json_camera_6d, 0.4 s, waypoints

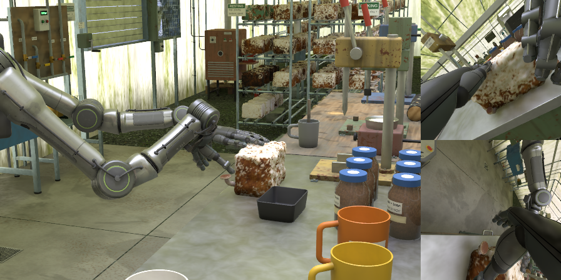R 21 92 1963, 54 73 42, -56 -6 83, 114, tips 18 -22 142, 25 132 144, 5 133 144, -15 134 140, -33 130 118. L 91 77 2135, 44 89 13, -86 38 36, 36, tips 65 -124 88, 32 -171 114, 5 -183 121, -21 -171 117, -48 -148 100. Camera 631, -2 -97 -23
{"right": {"position": [0.021, 0.092, 1.963], "rotation": [-0.630, 0.678, -0.377, -0.560, -0.061, 0.826], "gripper": 0.114, "thumb": [0.018, -0.022, 0.142], "index": [0.025, 0.132, 0.144], "middle": [0.005, 0.133, 0.144], "ring": [-0.015, 0.134, 0.140], "little": [-0.033, 0.130, 0.118]}, "left": {"position": [0.091, 0.077, 2.135], "rotation": [-0.265, 0.270, -0.926, -0.856, 0.376, 0.355], "gripper": 0.036, "thumb": [0.065, -0.124, 0.088], "index": [0.032, -0.171, 0.114], "middle": [0.005, -0.183, 0.121], "ring": [-0.021, -0.171, 0.117], "little": [-0.048, -0.148, 0.100]}}

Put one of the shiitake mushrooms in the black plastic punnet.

{"right": {"position": [0.038, 0.115, 1.973], "rotation": [-0.632, 0.677, -0.377, -0.560, -0.062, 0.826], "gripper": 0.105, "thumb": [0.017, -0.006, 0.148], "index": [0.025, 0.115, 0.149], "middle": [0.005, 0.115, 0.149], "ring": [-0.015, 0.116, 0.145], "little": [-0.033, 0.116, 0.126]}, "left": {"position": [0.087, 0.096, 2.143], "rotation": [-0.274, 0.284, -0.919, -0.880, 0.311, 0.359], "gripper": 0.032, "thumb": [0.067, -0.120, 0.093], "index": [0.033, -0.164, 0.123], "middle": [0.006, -0.176, 0.128], "ring": [-0.020, -0.170, 0.119], "little": [-0.048, -0.147, 0.101]}}
